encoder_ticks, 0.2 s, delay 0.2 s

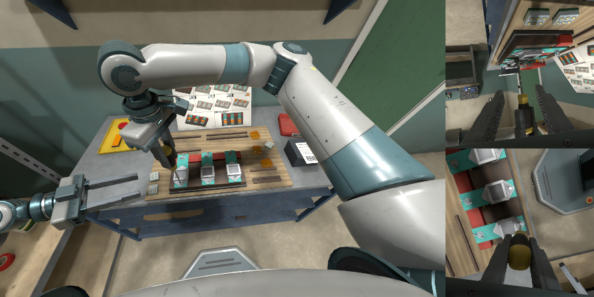R joints 97 -1 -80 108 99 -99 -135, 416 123 215, 2 -1 -100, -91 41 -3, 29. L joints -31 57 24 138 -61 49 -57, 374 239 155, 33 -91 -26, 94 34 0, 54. Torso joints 632. Base. Camera 131 -6 574, 65 -7 -75, -11 -99 0
3153,2035,1142,3279,3173,926,508,29,1696,2701,2322,3617,1358,2606,1400,54,632,0,0,2048

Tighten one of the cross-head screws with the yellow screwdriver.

3157,2037,1131,3279,3176,937,563,20,1696,2701,2321,3617,1358,2606,1400,54,632,0,0,2048
